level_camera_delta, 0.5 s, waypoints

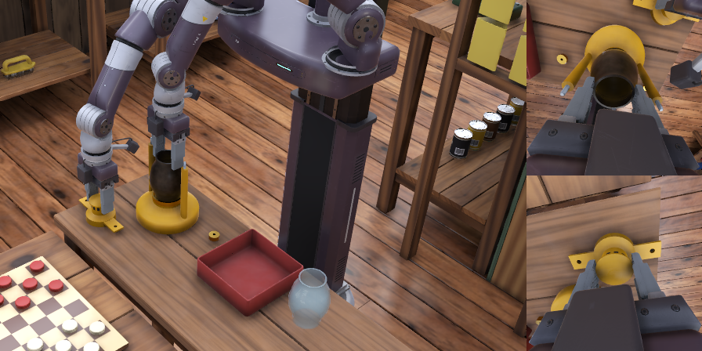R -302 1134 1429, 0 100 -1, -69 1 72, 51. L -144 1009 1453, 0 100 0, -69 0 72, 58. Base. Camera 1983, 4 58 81, 100 -8 0

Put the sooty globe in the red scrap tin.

R500501500500500500490 L499485500500500500494 B500500500
